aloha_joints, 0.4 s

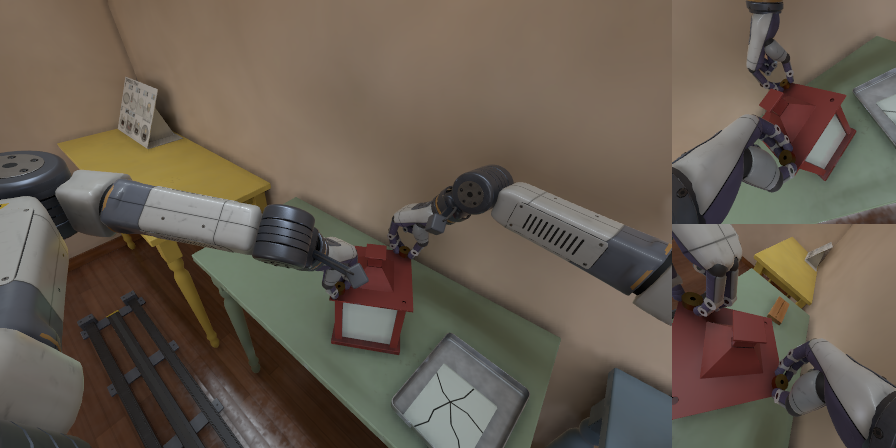R joints 85 17 -86 75 90 -55 -10, 615 56 971, 0 -1 -100, 40 91 -1, 16, tips 15 31 124, 24 63 125, 6 62 125, -10 40 61, -21 40 55. L joints 98 57 -104 133 53 -67 72, 465 157 970, 0 0 -100, -97 24 0, 14, tips 17 -33 124, 24 -63 125, 5 -61 124, -9 -40 62, -20 -39 56. Torso joints 688. Base. Camera 129 32 1412, 73 28 -62, 36 -93 0
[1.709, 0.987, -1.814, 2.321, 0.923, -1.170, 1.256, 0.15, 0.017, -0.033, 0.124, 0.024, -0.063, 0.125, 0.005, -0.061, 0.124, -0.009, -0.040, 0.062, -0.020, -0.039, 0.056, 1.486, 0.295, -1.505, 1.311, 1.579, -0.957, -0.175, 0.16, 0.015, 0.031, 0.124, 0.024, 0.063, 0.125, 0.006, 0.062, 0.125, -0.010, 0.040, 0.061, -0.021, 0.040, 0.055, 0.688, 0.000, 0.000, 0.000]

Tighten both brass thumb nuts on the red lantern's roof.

[1.736, 1.086, -1.850, 2.171, 1.405, -0.785, 0.253, 0.01, 0.015, -0.044, 0.120, 0.023, -0.058, 0.124, 0.006, -0.056, 0.122, -0.010, -0.040, 0.058, -0.020, -0.040, 0.053, 1.563, 0.276, -1.634, 1.494, 1.093, -1.046, 0.861, 0.02, 0.016, 0.036, 0.123, 0.024, 0.059, 0.125, 0.006, 0.061, 0.125, -0.010, 0.041, 0.057, -0.021, 0.041, 0.052, 0.691, 0.000, 0.000, 0.000]
